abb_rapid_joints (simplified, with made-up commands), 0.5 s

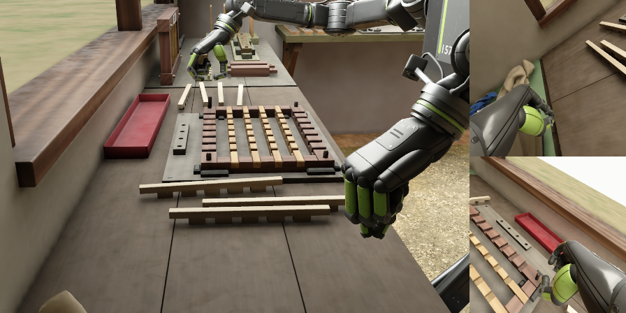R joints 41 73 -32 87 92 -61 -1, 511 -429 91, -1 25 -97, 99 16 3, 13, tips 18 27 106, 17 67 107, 6 43 74, -10 40 66, -21 39 59. L joints 98 84 -102 121 64 -58 45, 444 356 85, -1 -1 -100, -100 -1 1, 0, tips 14 -38 123, 19 -49 125, 6 -44 68, -10 -41 60, -21 -40 55. Torso joints 372. Base. Camera 706 836 378, -19 -91 -36, -98 20 -1
T_ROB_R: MoveAbsJ [41.3,72.9,-32.3,86.9,91.8,-61.0,-1.4], v10, fine, tool0;
T_ROB_R: g_MoveTo 12.8;
T_ROB_R: Set_thumb [17.6,27.2,106.5];
T_ROB_R: Set_index [17.5,66.6,107.4];
T_ROB_R: Set_middle [6.4,43.3,74.1];
T_ROB_R: Set_ring [-9.6,40.1,66.0];
T_ROB_R: Set_little [-21.4,39.3,59.1];
T_ROB_L: MoveAbsJ [98.4,83.6,-102.2,120.6,64.2,-58.1,45.3], v10, fine, tool0;
T_ROB_L: g_MoveTo 0.0;
T_ROB_L: Set_thumb [13.7,-38.4,123.0];
T_ROB_L: Set_index [19.0,-49.0,125.0];
T_ROB_L: Set_middle [6.2,-43.8,68.5];
T_ROB_L: Set_ring [-9.9,-41.1,60.3];
T_ROB_L: Set_little [-21.4,-40.2,54.7];
Set_torso [371.8];
Set_base [0.0,0.0,0.0];

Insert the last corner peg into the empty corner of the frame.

T_ROB_R: MoveAbsJ [45.1,72.0,-35.0,92.0,81.1,-64.6,-1.3], v50, fine, tool0;
T_ROB_R: g_MoveTo 13.4;
T_ROB_R: Set_thumb [17.7,26.6,107.1];
T_ROB_R: Set_index [17.6,66.1,106.8];
T_ROB_R: Set_middle [6.4,43.4,73.7];
T_ROB_R: Set_ring [-9.6,40.1,65.9];
T_ROB_R: Set_little [-21.2,39.3,59.2];
T_ROB_L: Set_thumb [14.7,-42.3,122.1];
T_ROB_L: Set_index [18.9,-51.0,124.8];
T_ROB_L: Set_middle [6.1,-43.8,68.4];
T_ROB_L: Set_ring [-10.0,-41.2,60.3];
T_ROB_L: Set_little [-21.0,-40.3,54.5];
Set_base [0.0,-0.1,0.0];
